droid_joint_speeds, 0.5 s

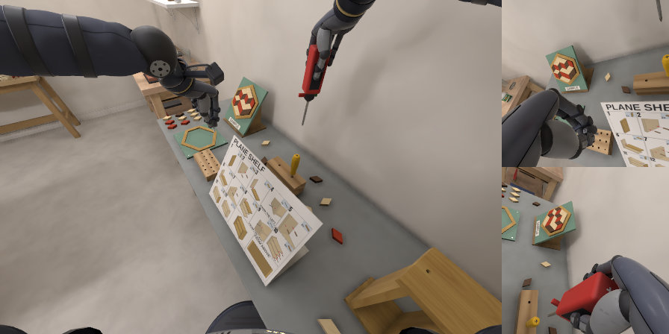R joints 133 32 -115 82 100 -69 46, 623 -163 502, 0 0 -100, 100 4 0, 35, tips 16 24 123, 21 74 126, 4 74 126, -13 64 122, -28 68 109. L joints 132 35 -123 104 94 -49 48, 564 112 386, 0 0 -100, -94 34 0, 0, tips 15 -44 124, 24 -52 125, 6 -52 125, -10 -40 63, -21 -40 57. Torso joints 779. Base. Head 0 47. Camera 129 0 670, 68 0 -73, 0 -100 0

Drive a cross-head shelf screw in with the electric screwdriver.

[0.00, 0.01, 0.00, 0.01, 0.00, 0.00, 0.00, 0.79, 0.000, 0.000, 0.000, 0.000, 0.000, 0.000, 0.000, 0.000, 0.000, 0.000, 0.000, 0.000, 0.000, 0.000, 0.000, 0.00, 0.00, 0.00, 0.00, 0.00, 0.00, 0.01, 1.00, 0.000, 0.000, 0.000, 0.000, 0.000, 0.000, 0.000, 0.000, 0.000, 0.000, 0.000, 0.000, 0.000, 0.000, 0.000, 0.000, 0.000, 0.000, -0.021, 0.00, 0.00]
